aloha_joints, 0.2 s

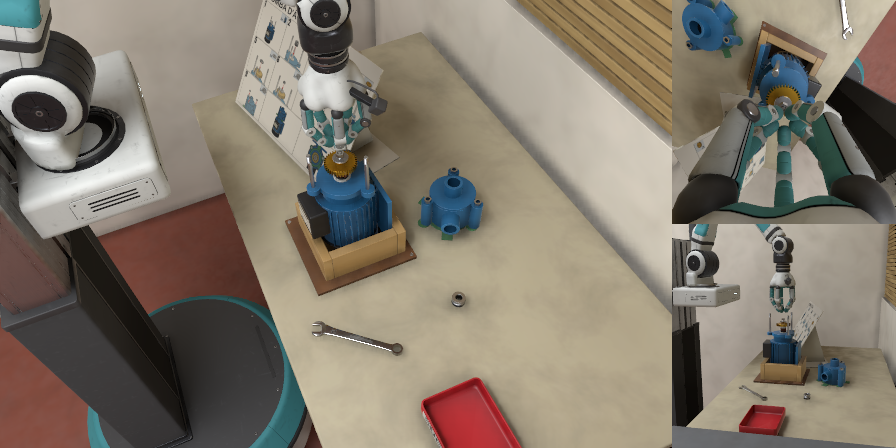R joints 14 10 128 0 42 -163, 448 -94 292, 0 0 -100, -86 52 0, 14, tips 0 -15 146, 15 -5 146, 9 11 146, -9 12 146, -14 -5 146. Torso joints 749. Base. Camera 230 -786 973, 17 60 -78, 93 -37 -8
[0.240, 0.170, 2.237, 0.002, 0.731, -2.839, 0.09, 0.000, -0.015, 0.146, 0.015, -0.005, 0.146, 0.009, 0.011, 0.146, -0.009, 0.012, 0.146, -0.014, -0.005, 0.146, 0.749, 0.000, 0.000, 0.000]

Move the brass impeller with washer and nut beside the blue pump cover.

[0.237, 0.150, 2.229, 0.000, 0.760, -2.652, 0.22, 0.000, -0.027, 0.147, 0.026, -0.009, 0.147, 0.016, 0.022, 0.147, -0.016, 0.022, 0.147, -0.026, -0.009, 0.147, 0.749, 0.000, 0.000, 0.000]
